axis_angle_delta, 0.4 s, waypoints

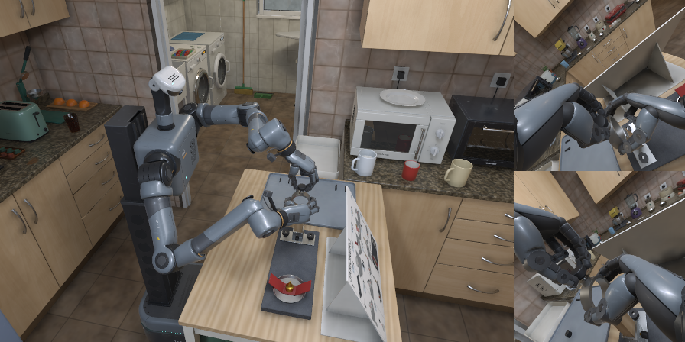R 589 -208 220, 6 95 -31, 100 -6 0, 61, tips 17 8 124, 27 85 125, 6 86 125, -13 42 57. L 589 -206 283, 0 1 -100, -100 6 0, 22, tips 17 -27 124, 25 -66 124, 6 -66 124, -13 -40 66. Base. Camera 552 -1178 1005, -10 82 -56, 99 12 0

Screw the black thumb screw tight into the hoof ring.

right position: 0.1 0.3 0.0; rotation: -0.83 0.55 -0.01 0.2; gripper: 4.7; thumb: 0.3 3.4 -0.6; index: -0.1 -1.8 -0.2; middle: 0.0 -1.7 -0.3; ring: 0.0 0.0 0.0
left position: 0.1 0.6 0.0; rotation: -0.01 0.01 -1.00 53.1; gripper: 0.5; thumb: 0.3 -2.8 -1.0; index: -0.1 1.3 -0.4; middle: 0.0 1.3 -0.5; ring: 0.0 0.0 -0.4
base: 0.0 0.0 0.0
